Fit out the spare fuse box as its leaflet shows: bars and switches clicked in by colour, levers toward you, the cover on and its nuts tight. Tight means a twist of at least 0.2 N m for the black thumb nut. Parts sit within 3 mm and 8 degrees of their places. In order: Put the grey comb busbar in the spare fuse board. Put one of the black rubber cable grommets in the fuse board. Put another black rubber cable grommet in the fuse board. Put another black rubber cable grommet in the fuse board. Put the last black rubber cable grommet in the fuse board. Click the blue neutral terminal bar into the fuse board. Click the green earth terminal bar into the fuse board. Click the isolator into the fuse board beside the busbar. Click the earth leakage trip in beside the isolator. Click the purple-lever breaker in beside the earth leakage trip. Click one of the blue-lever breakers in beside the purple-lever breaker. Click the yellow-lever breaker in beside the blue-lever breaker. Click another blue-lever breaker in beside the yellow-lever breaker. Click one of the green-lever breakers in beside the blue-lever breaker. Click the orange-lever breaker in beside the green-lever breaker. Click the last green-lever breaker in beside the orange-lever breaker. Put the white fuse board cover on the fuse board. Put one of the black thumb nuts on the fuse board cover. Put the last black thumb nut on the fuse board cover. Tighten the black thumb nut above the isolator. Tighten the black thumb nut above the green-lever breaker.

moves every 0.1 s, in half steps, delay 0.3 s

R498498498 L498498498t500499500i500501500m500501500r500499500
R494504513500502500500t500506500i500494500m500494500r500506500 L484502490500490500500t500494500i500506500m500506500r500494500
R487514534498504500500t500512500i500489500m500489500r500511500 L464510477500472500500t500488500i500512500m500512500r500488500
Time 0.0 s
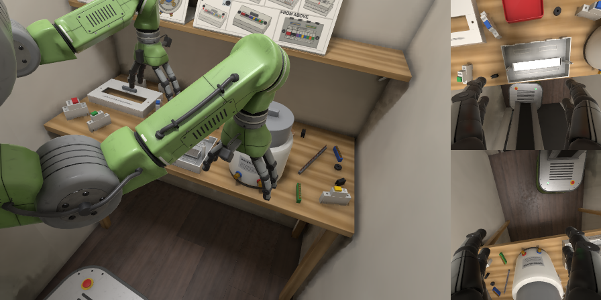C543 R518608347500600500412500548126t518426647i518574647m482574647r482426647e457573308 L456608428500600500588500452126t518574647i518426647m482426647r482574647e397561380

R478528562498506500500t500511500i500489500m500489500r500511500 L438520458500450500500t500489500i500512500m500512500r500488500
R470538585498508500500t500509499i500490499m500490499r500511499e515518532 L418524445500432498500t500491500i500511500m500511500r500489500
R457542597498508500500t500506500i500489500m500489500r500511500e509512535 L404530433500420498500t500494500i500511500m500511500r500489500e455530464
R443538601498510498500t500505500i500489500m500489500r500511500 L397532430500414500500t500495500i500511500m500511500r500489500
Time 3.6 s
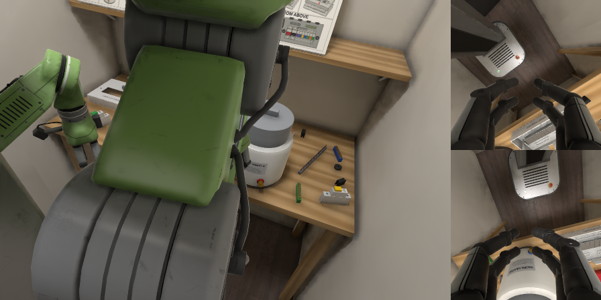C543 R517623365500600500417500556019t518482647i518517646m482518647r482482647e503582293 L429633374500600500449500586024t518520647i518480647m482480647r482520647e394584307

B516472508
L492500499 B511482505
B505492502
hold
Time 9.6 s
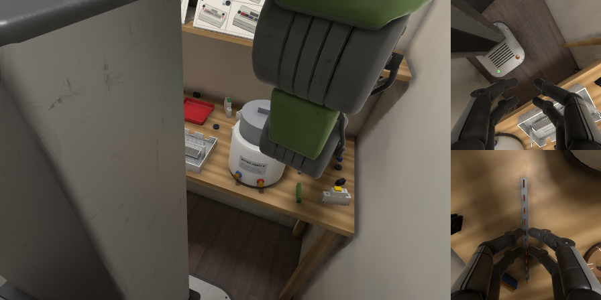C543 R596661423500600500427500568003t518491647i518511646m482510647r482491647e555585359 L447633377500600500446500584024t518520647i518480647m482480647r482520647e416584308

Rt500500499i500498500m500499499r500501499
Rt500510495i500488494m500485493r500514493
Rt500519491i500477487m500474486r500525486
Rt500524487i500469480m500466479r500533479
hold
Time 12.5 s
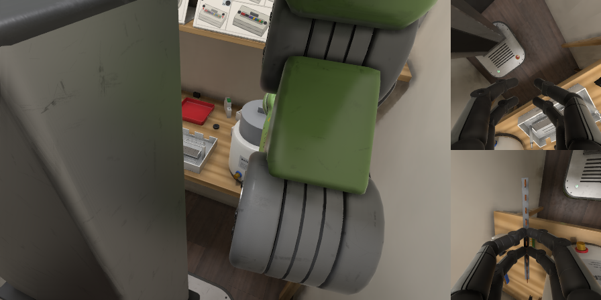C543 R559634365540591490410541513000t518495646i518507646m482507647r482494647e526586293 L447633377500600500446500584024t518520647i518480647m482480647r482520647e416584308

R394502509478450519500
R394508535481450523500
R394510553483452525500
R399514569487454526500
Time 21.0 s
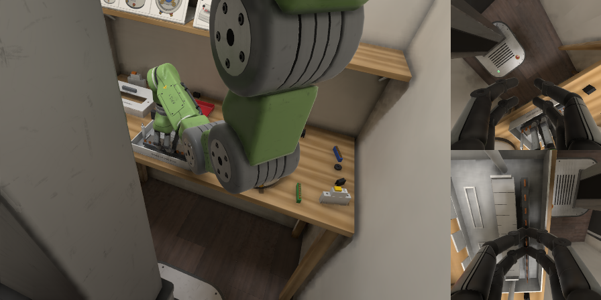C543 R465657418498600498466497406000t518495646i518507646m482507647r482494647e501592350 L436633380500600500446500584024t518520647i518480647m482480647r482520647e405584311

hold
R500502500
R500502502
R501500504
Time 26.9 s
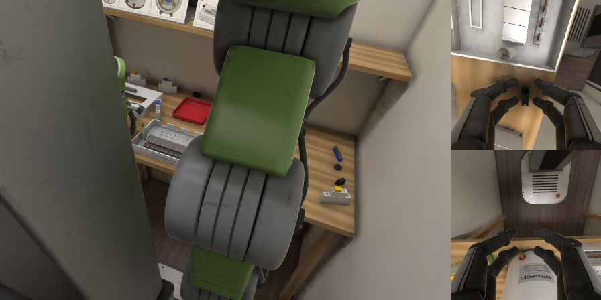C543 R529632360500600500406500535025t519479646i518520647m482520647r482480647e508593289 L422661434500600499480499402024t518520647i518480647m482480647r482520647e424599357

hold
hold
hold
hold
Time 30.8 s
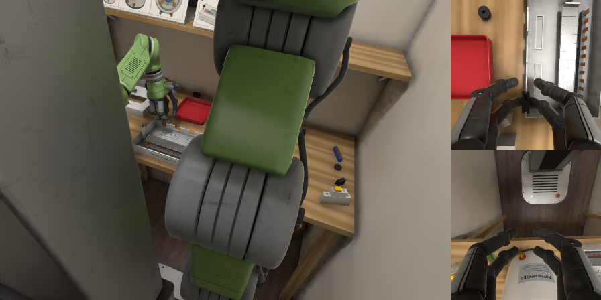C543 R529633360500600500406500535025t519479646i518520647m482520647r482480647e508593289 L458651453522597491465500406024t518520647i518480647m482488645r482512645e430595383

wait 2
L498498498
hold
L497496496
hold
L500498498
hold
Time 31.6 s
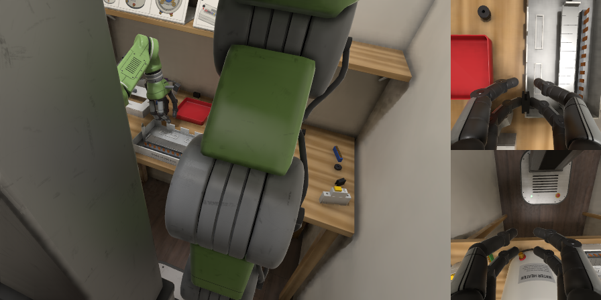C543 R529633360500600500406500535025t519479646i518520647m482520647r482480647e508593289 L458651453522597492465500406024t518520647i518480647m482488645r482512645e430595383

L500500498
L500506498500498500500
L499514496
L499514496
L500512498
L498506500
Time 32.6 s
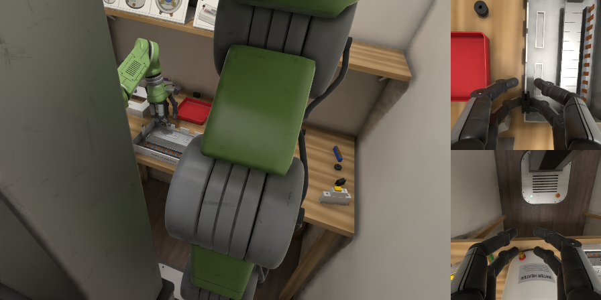C543 R529633360500600500406500535025t519479646i518520647m482520647r482480647e508593289 L458654453522597492466500406024t518520647i518480647m482488645r482512645e430596382

L500512498510498531500
L500514498510500525500
L498516498506500517500
L498516498503500504500
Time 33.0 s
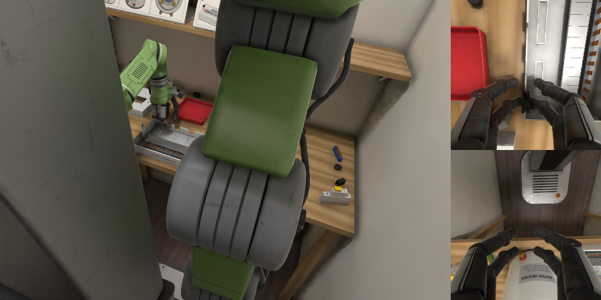C543 R529633360500600500406500535025t519479646i518520647m482520647r482480647e508593289 L458655453506600498466500406024t518520647i518480647m482488645r482512645e433596380

L496520499497500494500
L498522498
L498520498497500496500
hold
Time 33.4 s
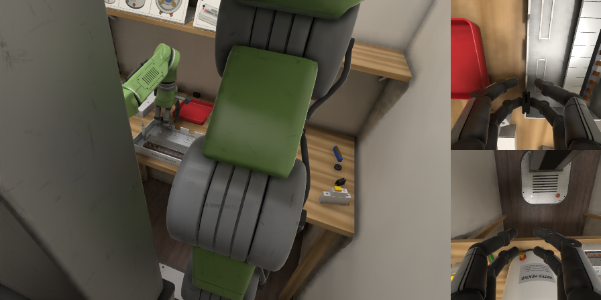C543 R529633359500600500406500535025t519479646i518520647m482520647r482480647e508593289 L459657453498600502466501406024t518520647i518480647m482489645r482512645e434597380

hold
hold
hold
L497506496
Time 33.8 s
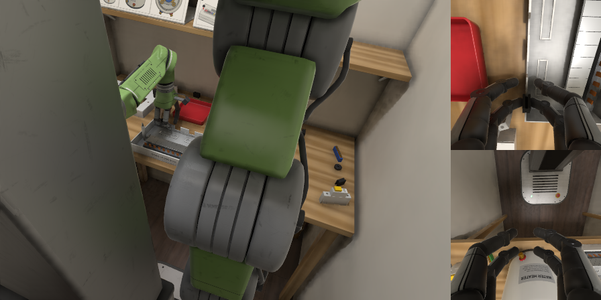C543 R529633359500600501406500535025t519479646i518520647m482520647r482480647e508593289 L459658453500600501466501406024t518520647i518480647m482490643r482512644e434597380

L499494496
L499484496
L500474498
L500470498
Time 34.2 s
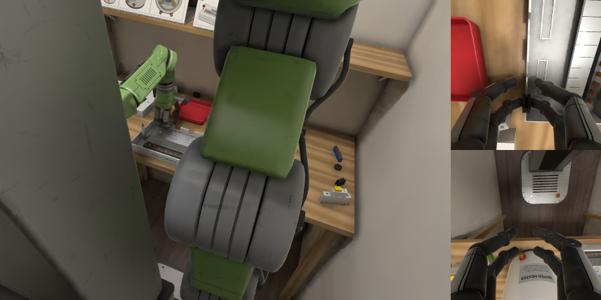C543 R529633359500600501406500535025t519479646i518520647m482520647r482480647e508593289 L459657453500600501466501406024t518520647i518480647m482489644r482512644e434597380

L500472498
L497482496
L498490498
L500496498
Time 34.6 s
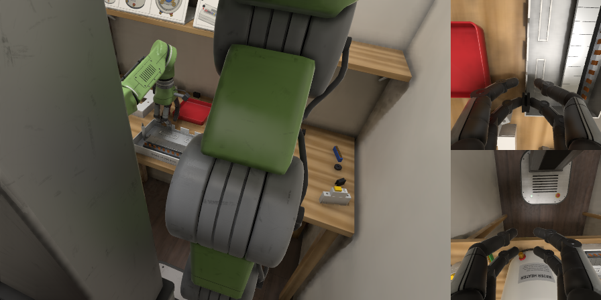C543 R529633360500600500406500535025t519479646i518520647m482520647r482480647e508593289 L459653453500600500466500406024t518520647i518480647m482489645r482512645e434596380

L500498500
hold
hold
hold
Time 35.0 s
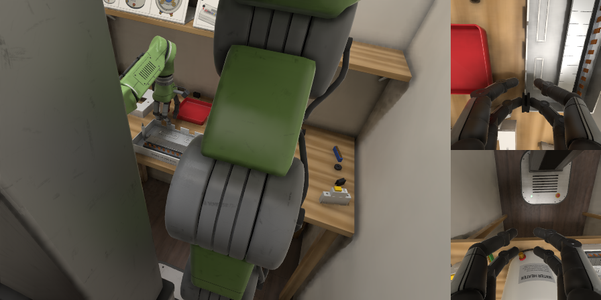C543 R529633360500600500406500535025t519479646i518520647m482520647r482480647e508593289 L459651453500600500466500406024t518520647i518480647m482489645r482512645e434595380

L496500499494500487500
L494502501490500473500
L492504503490500469500
L492508503492500473500
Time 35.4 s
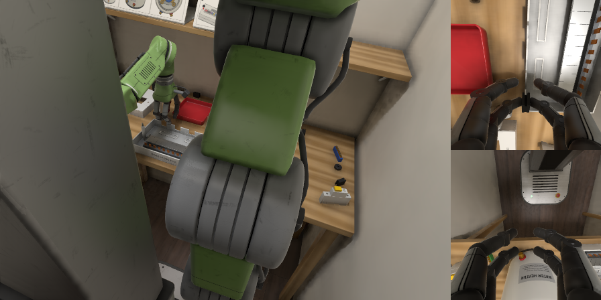C543 R529633360500600500406500535025t519479646i518520647m482520647r482480647e508593289 L458651453503600499466500406024t518520647i518480647m482489645r482512645e433595381

L496510501494500483500
L498510498497500492500
L498506498
L496504499503500504500
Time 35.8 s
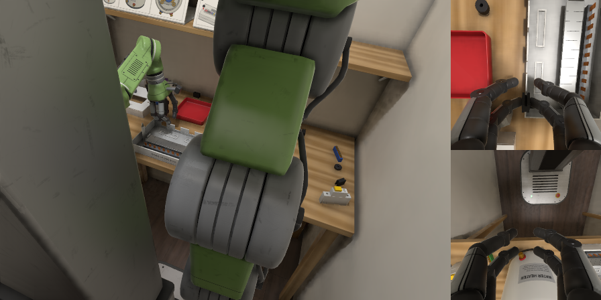C543 R529633360500600500406500535025t519479646i518520647m482520647r482480647e508593289 L458653453521597492466500406024t518520647i518480647m482489645r482512645e430596383

L498504498506500513500
L500504498509500523500
L503506495510500529500
L505508495510500531500
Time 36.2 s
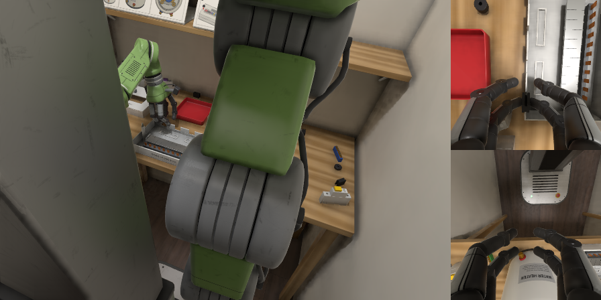C543 R529633360500600500406500535025t519479646i518520647m482520647r482480647e508593289 L457654454519598493466500406024t518520647i518480647m482489645r482512645e430596382

L506510497510500525500
L504512497506500517500
L502514498503500504500
L500514498499500492500
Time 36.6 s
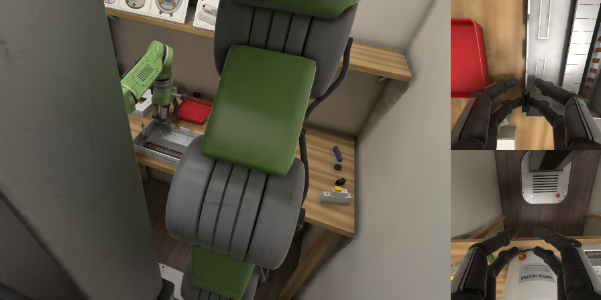C543 R529633360500600500406500535025t519479646i518520647m482520647r482480647e508593289 L458656453499600500466500406024t518520647i518480647m482489645r482512645e434596380

L498516498497500490500
L498520498
hold
R500500502
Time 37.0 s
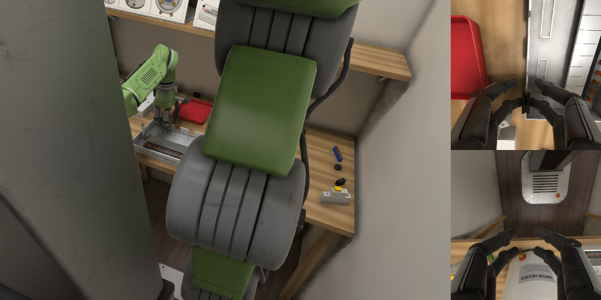C543 R529633360500600500406500535025t519479646i518520647m482520647r482480647e508593289 L458657453499600501466501406024t518520647i518480647m482489644r482512644e434597380

L497518496
hold
L497516496
L497506496
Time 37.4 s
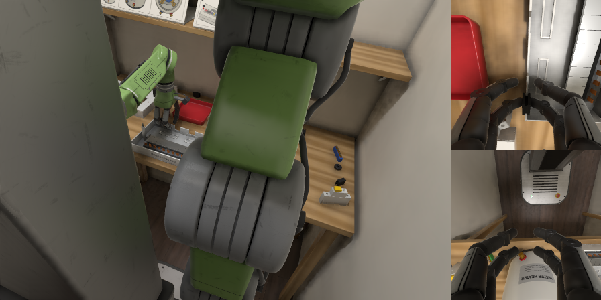C543 R529633359500600501406500535025t519479646i518520647m482520647r482480647e508593289 L458658453499600501466501406024t518520647i518480647m482489643r482512644e434597380

L497496496
L500486498
L500476498
L500470498
L497474496
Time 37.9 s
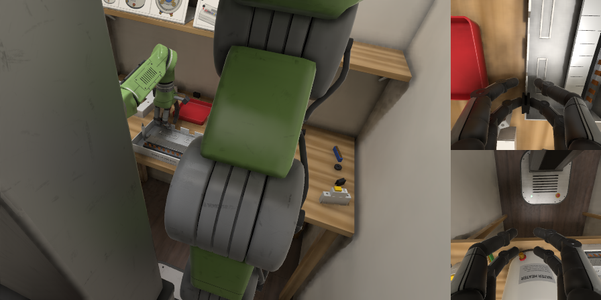C543 R529633360500600500406500535025t519479646i518520647m482520647r482480647e508593289 L458657453499600501466500406024t518520647i518480647m482488644r482512644e434597380

L500484498
L500492500
L500496500
hold
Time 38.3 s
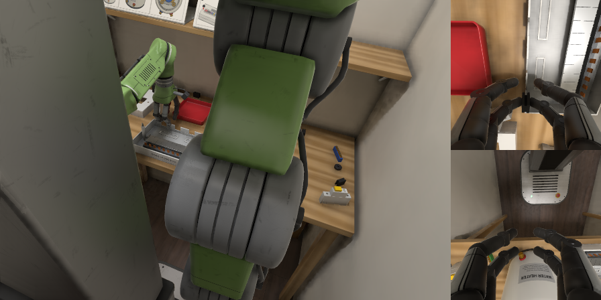C543 R529632360500600500406500535025t519479646i518520647m482520647r482480647e508593289 L458652453500600500466500406024t518520647i518480647m482488645r482512645e433596380

hold
hold
hold
L498500498494500487500
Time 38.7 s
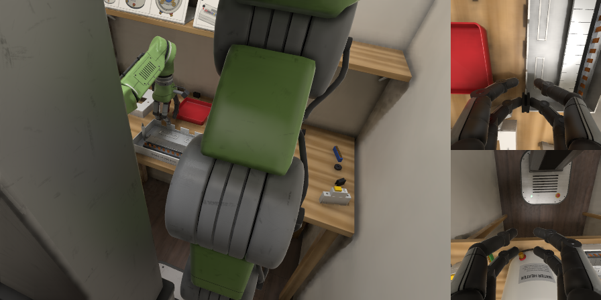C543 R529633360500600500406500535025t519479646i518520647m482520647r482480647e508593289 L458651453500600500466500406024t518520647i518480647m482488645r482512645e434596380

L498502498490500473500
L496506499490500469500
L496508499492500475500
L498510498494500483500
L498508498
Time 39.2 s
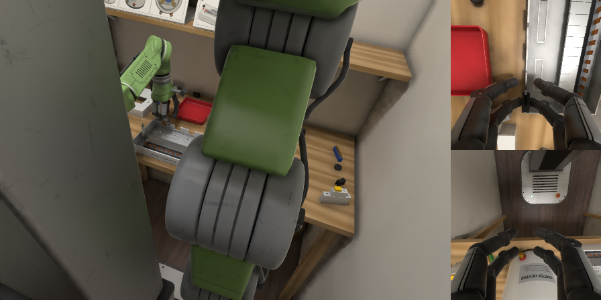C543 R529633360500600500406500535025t519479646i518520647m482520647r482480647e508593289 L458652453512599496466500406024t518520647i518480647m482488645r482512645e431596382

L498508498
L496504501503500504500
L498504500506500513500
L498506498509500523500
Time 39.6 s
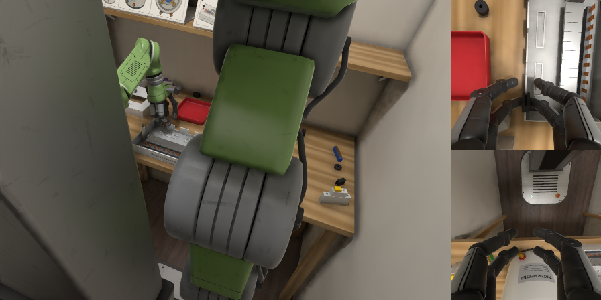C543 R529633360500600500406500535025t519479646i518520647m482520647r482480647e508593289 L458654453522597492466500406024t518520647i518480647m482488645r482512645e430596383

L500510498510500529500
L502512498512500531500
L500514498510500525500
L498514500506500517500
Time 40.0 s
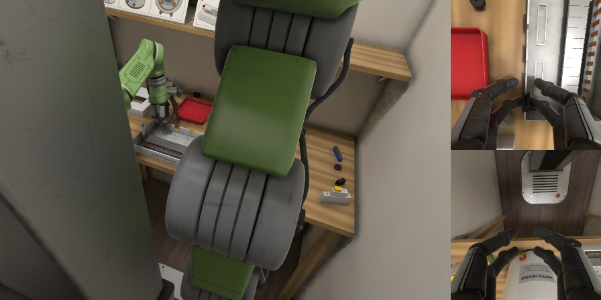C543 R529633359500600500406500535025t519479646i518520647m482520647r482480647e508593289 L458655453511599496466500406024t518520647i518480647m482489645r482512645e432596381

L498514500503500504500e502494500
L496516501499500494500
L498516498497500492500
L497520496497500496500
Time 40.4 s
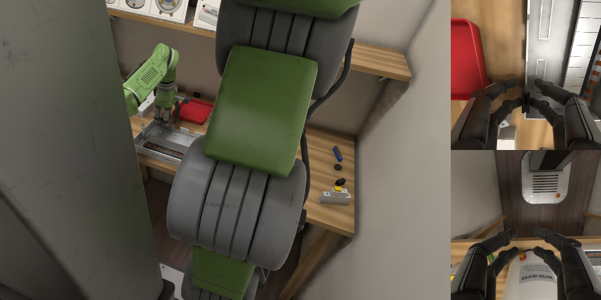C543 R529633359500600500406500535025t519479646i518520647m482520647r482480647e508593289 L459657453496600502466500406024t518520647i518480647m482489644r482512645e434596380

L497520496
L497520496
hold
hold
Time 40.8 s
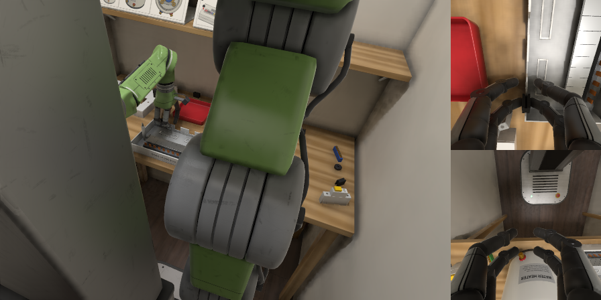C543 R529632359500600501406500535025t519479646i518520647m482520647r482480647e508592289 L458658453500600501466501406024t518520647i518480647m482489644r482512644e434596380

L497506496
L497494496
L500484498
L500474498
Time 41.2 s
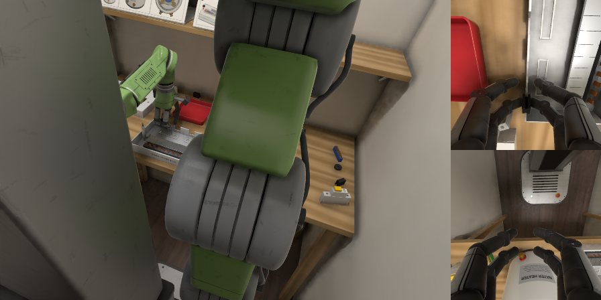C543 R529633359500600501406500535025t519479646i518520647m482520647r482480647e508593289 L458658453499600501466501406024t518520647i518480647m482489644r482512644e434596380

L500470498
L499472496
L500482498
L500490500
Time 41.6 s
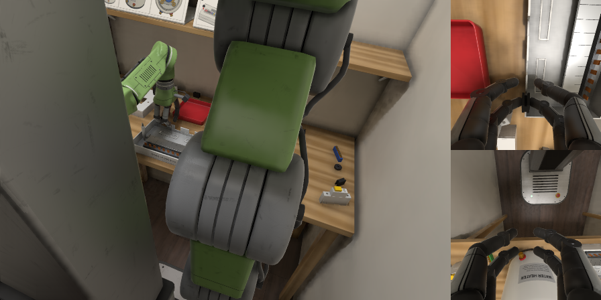C543 R529633360500600500406500535025t519479646i518520647m482520647r482480647e508593289 L458654453500600500466500406024t518520647i518480647m482488645r482512645e434595380

hold
hold
hold
hold
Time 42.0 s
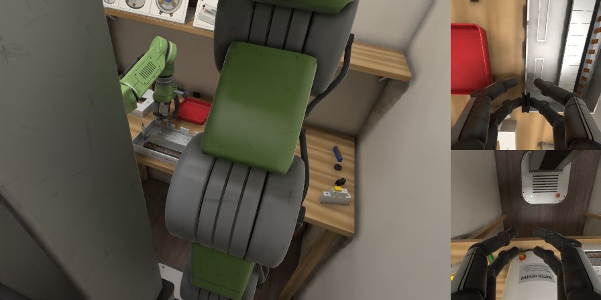C543 R529633360500600500406500535025t519479646i518520647m482520647r482480647e508593289 L458651453500600500466500406024t518520647i518480647m482488645r482512645e434595380

hold
L500500498504500512500
L502506498509500523500
L505516495510500525500
L505524495507498521500
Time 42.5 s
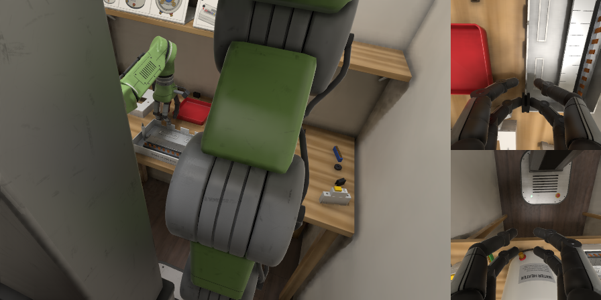C543 R529633360500600500406500535025t519479646i518520647m482520647r482480647e508593289 L458651453497600501466500406024t518520647i518480647m482488645r482512645e434595380

L502520498506498513500
L498514498503500508500
L496508499503500504500
L496504499503500506500
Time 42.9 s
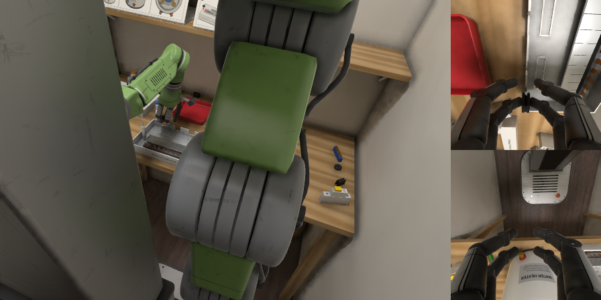C543 R529633360500600500406500535025t519479646i518520647m482520647r482480647e508593289 L459655453482598506467500406024t518520647i518480647m482488645r482512645e437595379

L496504499506500513500
L498506498509500523500
L502510498510500529500
L502510498510500529500
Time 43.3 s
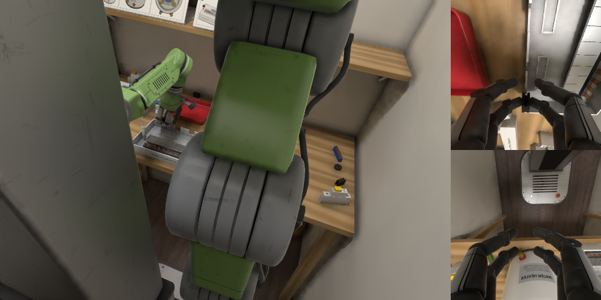C543 R529633360500600500406500535025t519479646i518520647m482520647r482480647e508593289 L458657453477597508467500406024t518520647i518480647m482488645r482512645e438596379

L502512498509500523500
L502512498506500513500
L500506498497500490500
L498498498490500469500
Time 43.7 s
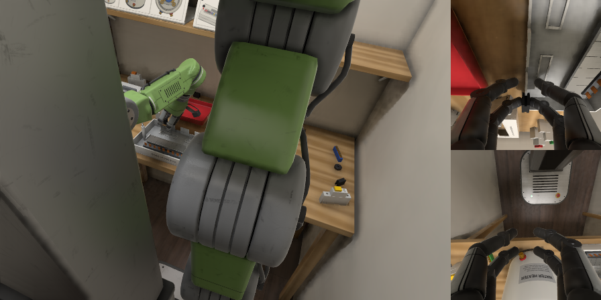C543 R529633360500600500406500535025t519479646i518520647m482520647r482480647e508593289 L458659453459590515466500406024t518520647i518480647m482488645r482512645e442596380

L496496499487500462500
L496496499487500463500
L496498501489500467500
L498498500490500471500
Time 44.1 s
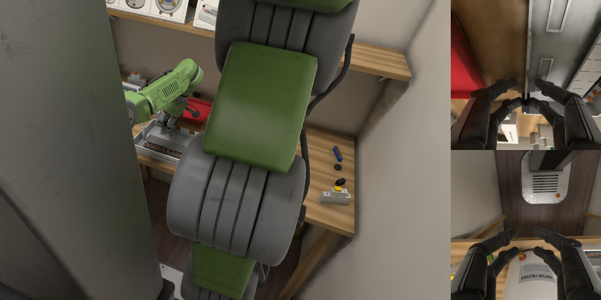C543 R529633360500600500406500535025t519479646i518520647m482520647r482480647e508593289 L458660453472596510467500406024t518520647i518480647m482488645r482512645e439596379

L498500500490500475500
L498504500490500475500
L498508498
L500512498497500492500
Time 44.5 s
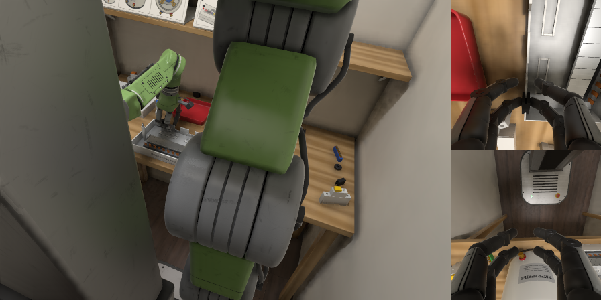C543 R529633360500600500406500535025t519479646i518520647m482520647r482480647e508593289 L458659453493600503467500406024t518520647i518480647m482489644r482512645e435596380

hold
hold
L499510496
hold
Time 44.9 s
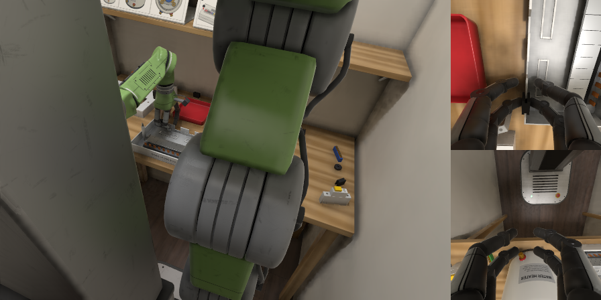C543 R529632359500600501406500535025t519479646i518520647m482520647r482480647e508593289 L458659453500600501467501406024t518520647i518480647m482489644r482512645e433597380

L499510496498500502500
L501508496504500518500
L504506497508500529500
L502504498505500522500
L500506498501500506500
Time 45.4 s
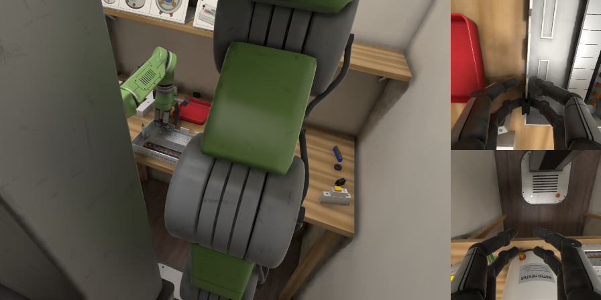C543 R529633360500600500406500535025t519479646i518520647m482520647r482480647e508593289 L458660453498600501467500406024t518520647i518480647m482489644r482512645e434597380

L500506498499500496500
L498506498497500492500
hold
hold
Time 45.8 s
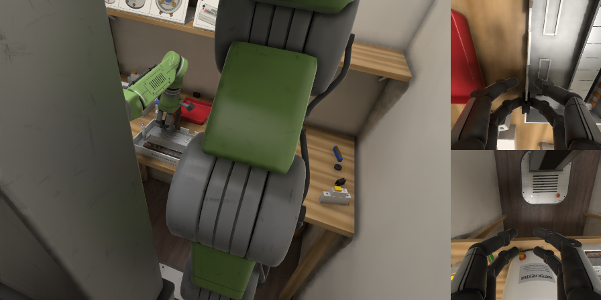C543 R529633360500600500406500535025t519479646i518520647m482520647r482480647e508593289 L458661453487599504467499406024t518520647i518480647m482489644r482512645e436597380

hold
Lm500491499r500509499
Lm500492498r500508498
Lm500492498r500508498
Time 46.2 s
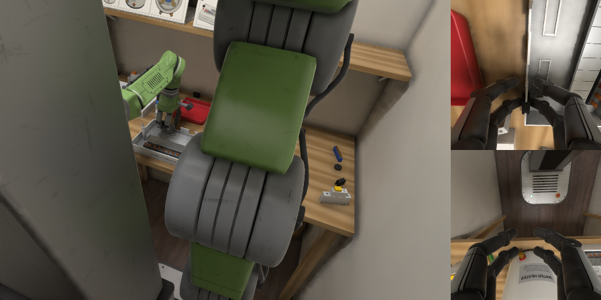C543 R529633360500600500406500535025t519479646i518520647m482520647r482480647e508593289 L458661453489599503467499406024t518520646i518480647m482489644r482512645e436596380

Lm500489500r500510500
Lm500494501r500505501
Lm500497501r500502501
Lr500499501
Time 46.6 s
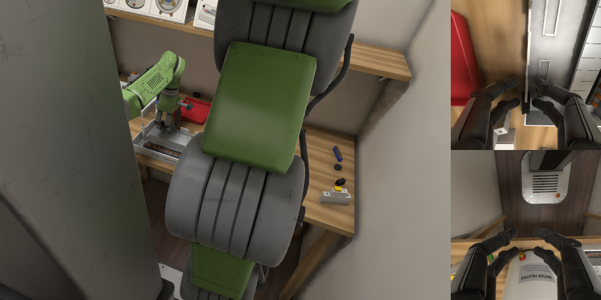C543 R529633360500600500406500535025t519479646i518520647m482520647r482480647e508593289 L458661453490599502467499406023t518520646i518480647m482480643r482521643e436596380

Lm500501501r500498501
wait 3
L500488498t500508500i500494500m500496502r500504502
L500472498t500510500
L500450498502502500500t500507500m500497502
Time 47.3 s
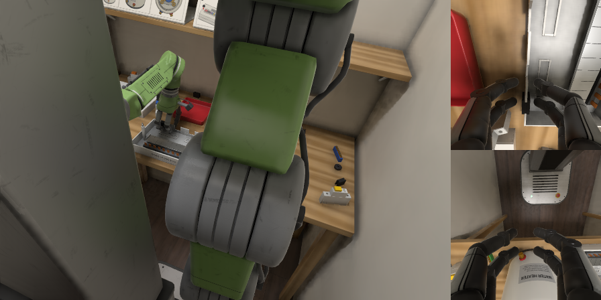C543 R529633360500600500406500535025t519479646i518520647m482520647r482480647e508593289 L458661453490599502467499406023t518520646i518480647m482477644r482522645e436596380

L499436490504512499500t500501500i500497500
L500426472508534499500r500501500
L502428455512558502500
L505442447515574506500
